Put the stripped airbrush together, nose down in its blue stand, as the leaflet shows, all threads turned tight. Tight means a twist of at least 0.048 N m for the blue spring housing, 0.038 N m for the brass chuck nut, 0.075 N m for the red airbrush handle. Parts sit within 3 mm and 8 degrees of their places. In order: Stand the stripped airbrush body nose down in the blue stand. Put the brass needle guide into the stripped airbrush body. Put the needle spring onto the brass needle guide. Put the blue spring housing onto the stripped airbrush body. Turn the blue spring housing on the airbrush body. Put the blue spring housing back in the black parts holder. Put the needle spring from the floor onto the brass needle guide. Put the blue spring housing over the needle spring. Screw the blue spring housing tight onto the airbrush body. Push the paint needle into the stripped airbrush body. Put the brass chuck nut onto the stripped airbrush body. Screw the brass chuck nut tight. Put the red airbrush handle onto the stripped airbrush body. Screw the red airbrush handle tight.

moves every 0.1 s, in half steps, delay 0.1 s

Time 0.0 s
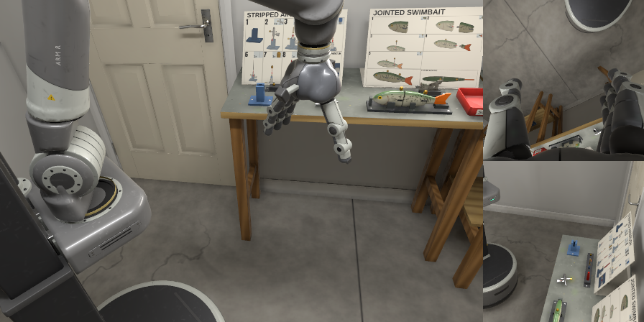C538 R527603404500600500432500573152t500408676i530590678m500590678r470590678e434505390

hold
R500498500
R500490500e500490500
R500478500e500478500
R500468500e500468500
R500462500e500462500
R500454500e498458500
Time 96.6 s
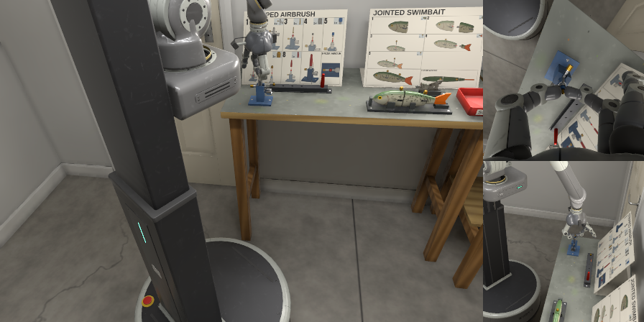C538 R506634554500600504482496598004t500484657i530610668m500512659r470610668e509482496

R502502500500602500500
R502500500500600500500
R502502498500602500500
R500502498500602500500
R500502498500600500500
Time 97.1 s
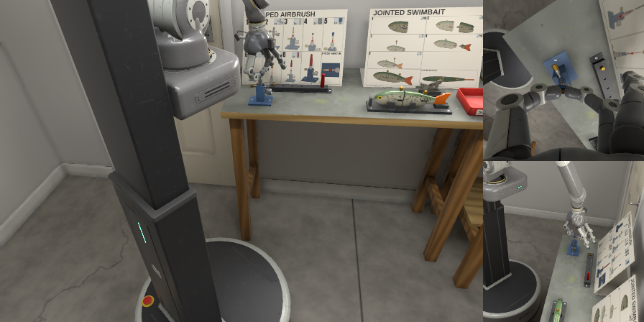C538 R506634554503600503573496569004t500484657i530611668m500512659r470610668e497479502

R500502498500602500500
R500502498500602500500
R500502498500602500500
R500502498498602500500
R500502498498600500500e465508517
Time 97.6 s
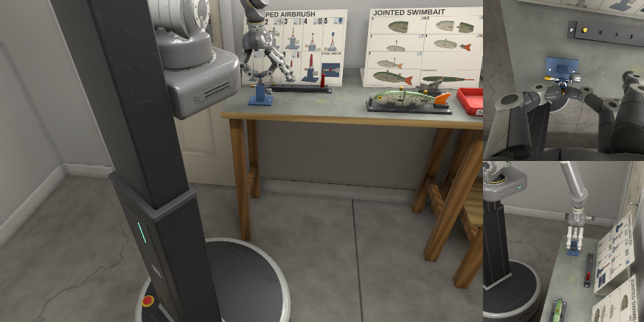C538 R506634553504600499597496477004t500484657i530611668m500512659r470610668e485479508

R498502500500600498500
R498502498500600498500
R498502498500600500500
R498502500500602500500e474510514
R500502500500602500500
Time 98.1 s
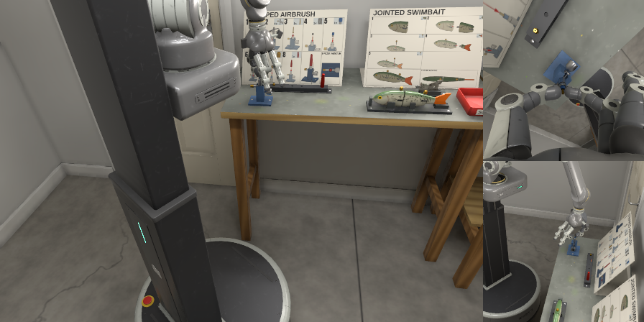C538 R506634553501600496535496406004t500484657i530611668m500512659r470610668e475481512

R498502500500602500500
R498502500500600500500
R498502500498600500500e455518517
R498502500498594500500e433528524
R498502502500556500500e447524518
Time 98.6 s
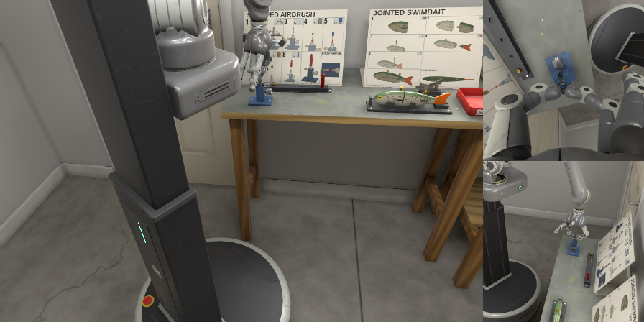C538 R506634553497600497440496420004t500484657i530611668m500512659r470610668e465485516

R500502502500518500500
R502502498
R500502498
hold
Rt500502499m500498499
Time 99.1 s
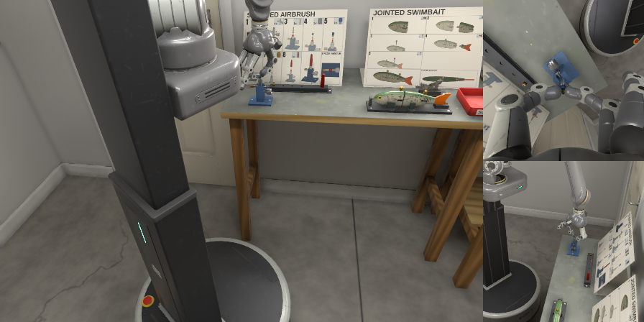C538 R506634553497600497422496438004t500485657i530611668m500512659r470610668e458488518

Rt500501500m500499500
Rt500499500m500501500
Rt500498500m500502500
Rt500496500m500503500
Rt500496500m500504500
hold
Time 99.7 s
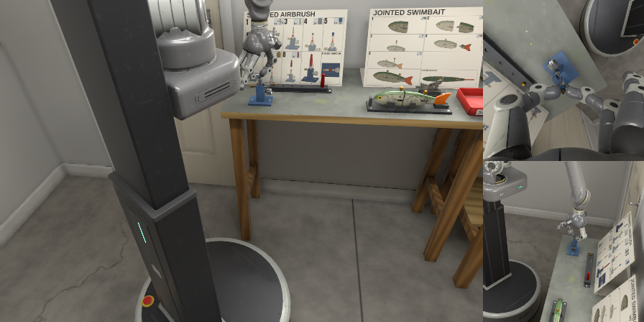C538 R505634553497600497422496437008t500483657i530611668m500514659r470610668e458488518

Ri500507495m500503500r500507495
R500500500500492500500t500499501i500510492r500510493
R500500498500454500500i500511492r500510493
R502500498502414500500i500508494r500507494
R502500498502396500500r500506496
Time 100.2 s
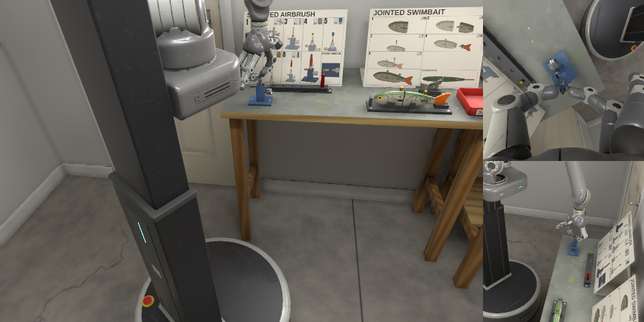C538 R505634553497600496433495426015t500480658i530620661m500518659r470619662e460487518

R502500498500394500500i500501499m500500501
R502498500500394500500i500501499
R500498502500394500500
R500500500500394500500
R502500500500394500500
